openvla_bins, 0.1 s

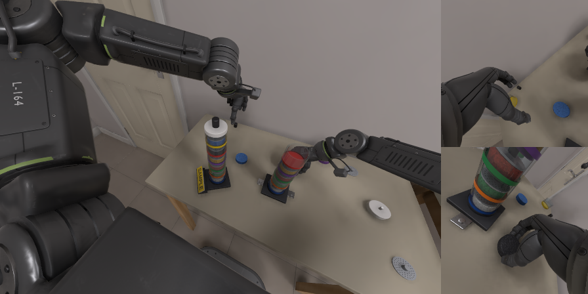R 269 81 554, 1 66 76, -90 -33 29, 40, tips 12 9 105, 20 61 105, 5 62 105, -8 34 53, -18 33 49. L 56 -107 477, 1 66 75, -44 68 -59, 67, tips 13 0 104, 20 -79 105, 5 -79 105, -8 -34 55, -18 -33 50. Base. Camera 489, 0 -66 -75

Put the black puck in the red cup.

128 120 119 128 128 128 80 128 127 128 128 129 128 128 129 128 128 128 127 128 128 128 128 128 128 128 128 128 211 128 128 128 128 128 128 128 128 128 128 128 128 128 128 128 128 128 128
